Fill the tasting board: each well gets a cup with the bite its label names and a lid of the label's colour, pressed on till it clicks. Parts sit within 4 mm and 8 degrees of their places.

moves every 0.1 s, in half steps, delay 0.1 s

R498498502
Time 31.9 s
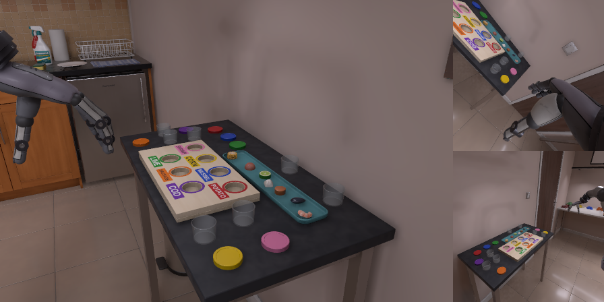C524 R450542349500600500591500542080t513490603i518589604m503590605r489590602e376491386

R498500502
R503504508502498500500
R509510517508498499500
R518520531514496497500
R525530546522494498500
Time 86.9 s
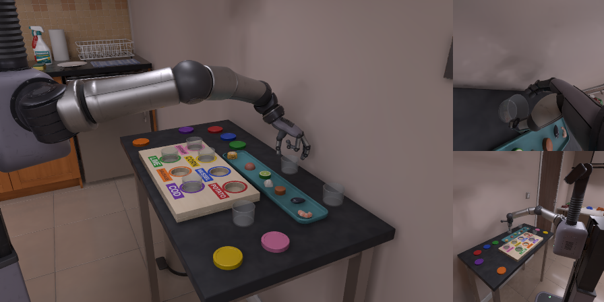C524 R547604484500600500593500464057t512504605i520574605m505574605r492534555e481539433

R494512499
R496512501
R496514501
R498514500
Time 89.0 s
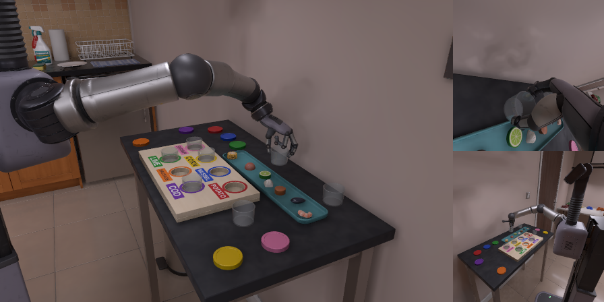C524 R536600481500600500593500462043t512510605i520566605m505566605r492534550e482535426

R353492466498508500500
R351496466498508500500
R351498466498508500500r500501499
R362498469500508502500
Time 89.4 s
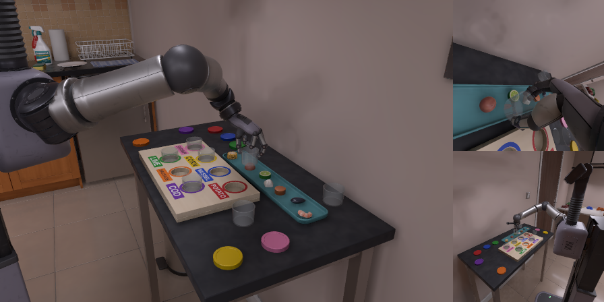C524 R514599476501600500591500459043t512510605i520566605m505566605r492534549e481530416

R381502471
R413504480e498498490
R449510489498502500500r500501499e502506498
R475512497
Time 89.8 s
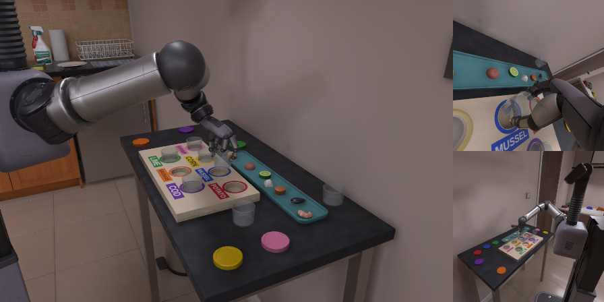C524 R496599472500600500590500456043t512510605i520566605m505566605r492535548e480528412

hold
hold
hold
hold
hold
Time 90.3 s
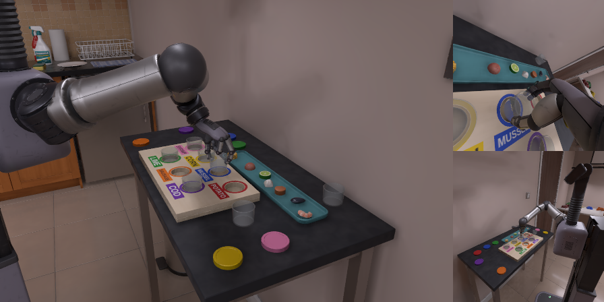C524 R495601472500600500590500456043t512510605i520566605m505566605r492536547e480529413

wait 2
R498500500
R500506500
R500510500
R500512500
R498512500
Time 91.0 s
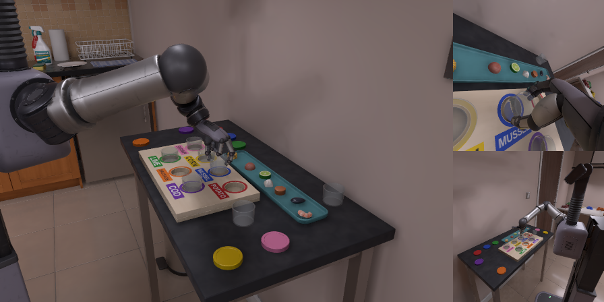C524 R495602472500600500590500456043t512510605i520566605m505566605r492536547e480529413

R498514500
R498514500
R498514500
R498514500
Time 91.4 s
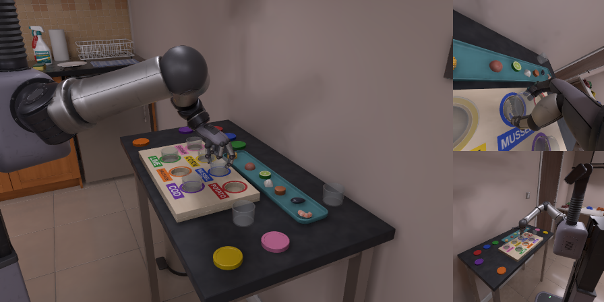C524 R495604472500600500590500456043t512510605i520566605m505566605r492536547e481530414

R498514500
R498496498
hold
hold
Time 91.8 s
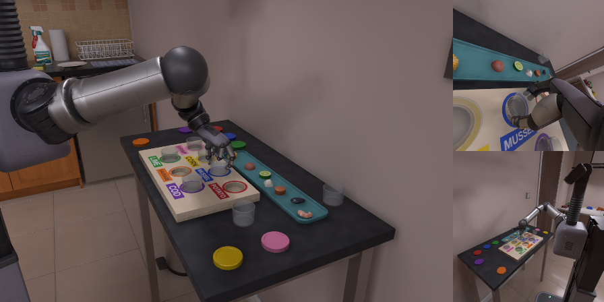C524 R495605472500600500590500456043t513510605i520566605m505566605r492536547e481530414

hold
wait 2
R498498500t500506500i500497500m500497500
R498496500t501500500i500499500m500499500
R498494500t500499500i500502500m500502500
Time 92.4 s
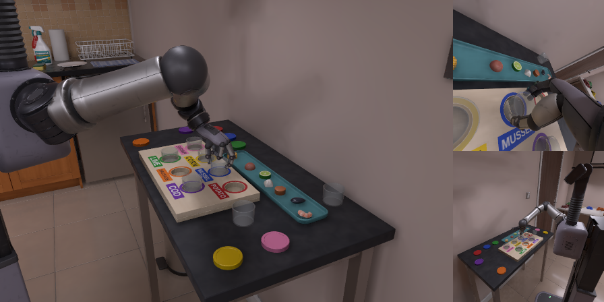C524 R495604472500600500590500456044t513509605i520566606m505566606r492536547e481530414

R496492501t500498500i500503500m500503500
R496482501t500497500i500504500m500504500
R496472501t500493500i500508500m500508500r500499502
R498466500t500495500r500499504
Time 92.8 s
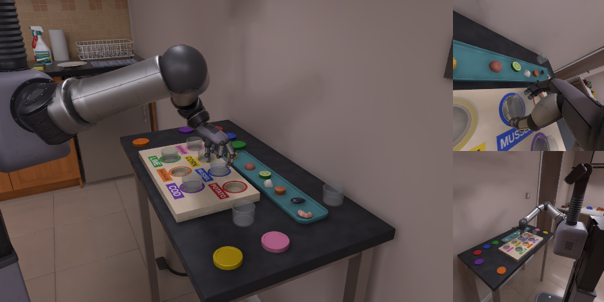C524 R495603472500600500590500456051t513506605i520570606m505570606r492536547e481529414

R498466500t499498500r500499504
R498476500r500499505
Rr500499504
Rr500500503
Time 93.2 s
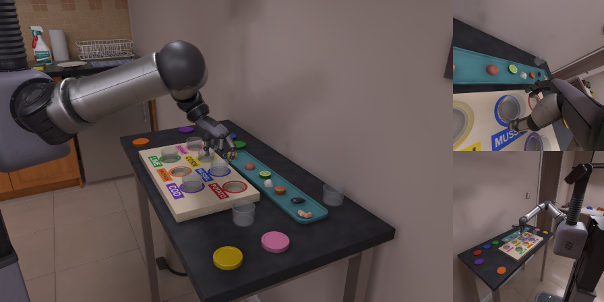C524 R495599472500600500590500456061t513502605i520576606m505576606r492534552e480527412

Rr500500502
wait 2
R505498481500496500500t500501500m500499499
R512498457500490500500t500506500i499497500m500497499r500500499
R522498421500480500500t500501500i499500500m500499500r500500501
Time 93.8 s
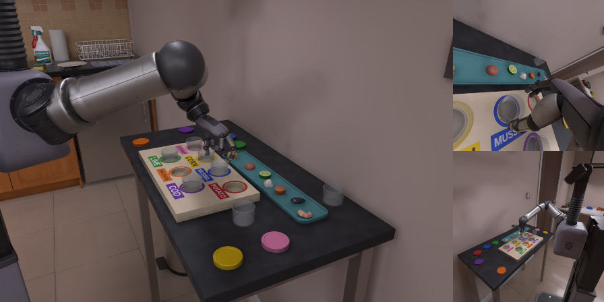C524 R495598471500600500590500456060t512503605i520576606m505576606r492534555e480527411

R529498393500472500500t500505500i500497500m500497500r500500499
R530498376500468500500t500499500i500499500m500500501r500500501
R531498370500464500500m500501500
R531500370500464500500m500501500
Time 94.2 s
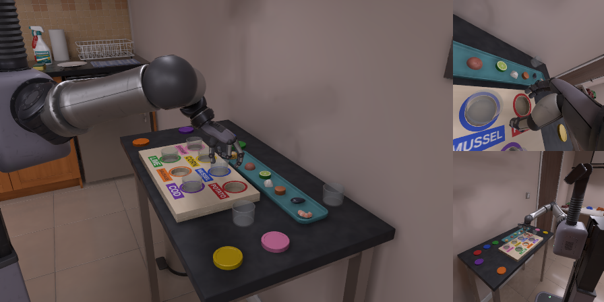C524 R500598456500600500595500468054t513507605i520573606m505573605r492534555e476533391

R531502372500464500500e384690348
R531506372500464500500e369690386
R531508372500466500500
R528520387498470500500
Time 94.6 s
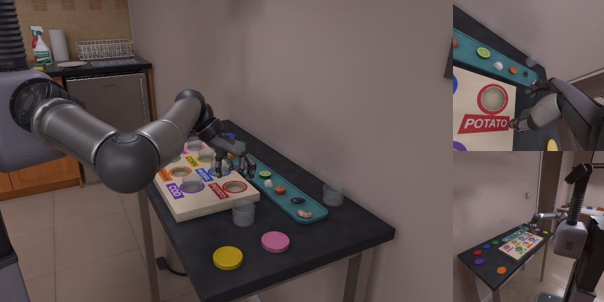C524 R505597439500600501599500485056t512505605i520573606m505574605r492534556e461559366

R520528411498476498500
R512530445
R505526473
R502516491
